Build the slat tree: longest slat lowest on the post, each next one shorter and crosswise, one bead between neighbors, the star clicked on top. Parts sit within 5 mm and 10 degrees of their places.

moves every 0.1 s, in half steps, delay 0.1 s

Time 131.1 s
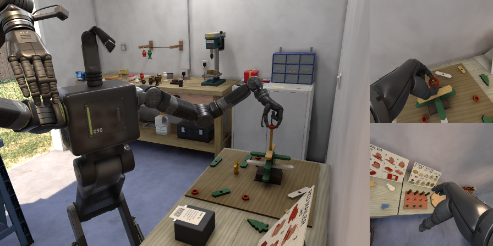C519 R422532400500600500560500420096t515488623i521606624m504606625r487607622l472604602e352539418 L595615559481587454408500539015t516474624i515434625m506455563r490457556l478458551e516612598

L498568499
L498584499
L499584497
L499574497
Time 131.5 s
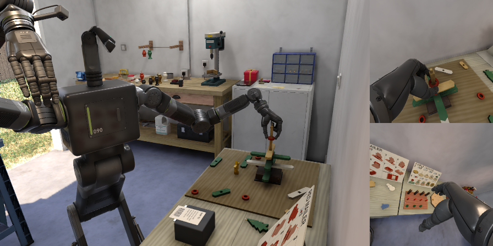C519 R422532400500600500560500420096t515488623i521606624m504606625r487607622l472604602e352539418 L595630559481587454408500539015t516474624i515434625m506455563r490457556l478458551e512618596

L498556499t500486496
L496536499
L496520499
L498506499
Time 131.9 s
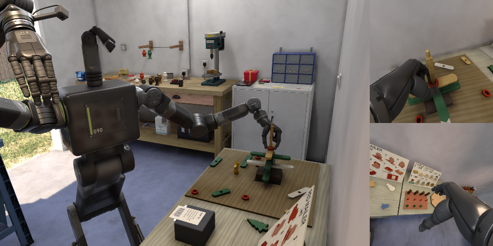C519 R422532400500600500560500420096t515488623i521606624m504606625r487607622l472604602e352539418 L595641559481587454408500539015t515474624i515434625m506455563r490457556l478458551e509623595

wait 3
Lt500493499i501507499
L498498499t499500500i500500501
Lt500501500i500499500
Lt500502500i500499500
L500496500t500502500i500498499
L501490503t500503500i500497500
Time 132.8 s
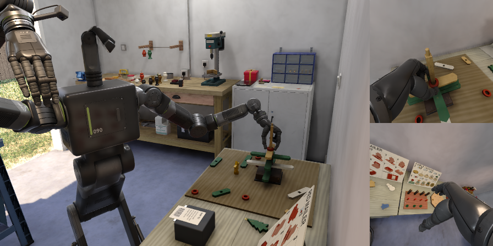C519 R422532400500600500560500420096t515488623i521606624m504606625r487607622l472604602e352539418 L595641559481587454408500539017t516476624i515432626m506455563r490457556l478458551e509624595

L504480508t500506500i500492500m500501504r500501502l501502502
L505472515m500501506r500502506l500501503
L506474524499500502500i500496500m500500507r500501505l501502506
L505480534m500500506r500501503l500500504
